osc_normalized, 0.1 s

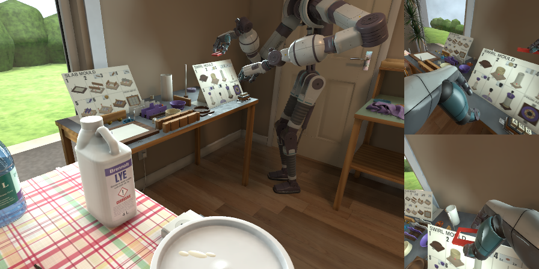R 597 26 1096, 32 48 -82, 79 -61 -5, 28, tips 22 24 153, 22 91 155, 9 54 84. L 441 309 954, 10 -64 -76, -99 -15 -1, 25, tips 22 -26 153, 22 -89 155, 9 -54 93. Base. Camera 709 1972 1304, 0 -92 -40, -100 0 1

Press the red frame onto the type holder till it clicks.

[-0.123, 0.010, -0.080, -0.007, -0.016, -0.032, 0.77, 0.000, 0.000, 0.000, 0.000, 0.000, 0.000, 0.000, 0.000, 0.000, 0.000, 0.000, 0.000, 0.000, 0.000, 0.000, 0.58, 0.000, 0.000, 0.000, 0.000, 0.000, 0.000, 0.000, 0.000, 0.000, 0.000, 0.000, 0.000]
